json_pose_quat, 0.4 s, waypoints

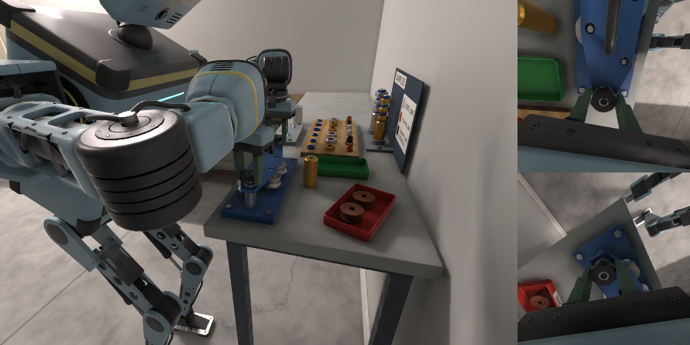R 389 -35 99, 0 2 -100, -95 32 0, 39. L 391 236 100, 1 0 -100, -99 15 -1, 40. Base. Camera 569 -535 374, -27 85 -45, 96 28 -4
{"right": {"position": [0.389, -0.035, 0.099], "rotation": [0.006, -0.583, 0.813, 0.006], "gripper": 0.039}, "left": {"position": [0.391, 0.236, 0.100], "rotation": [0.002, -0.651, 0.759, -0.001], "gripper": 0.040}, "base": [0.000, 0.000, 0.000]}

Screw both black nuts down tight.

{"right": {"position": [0.388, -0.035, 0.099], "rotation": [0.004, -0.544, 0.839, 0.006], "gripper": 0.028}, "left": {"rotation": [0.000, -0.615, 0.789, 0.000], "gripper": 0.028}}
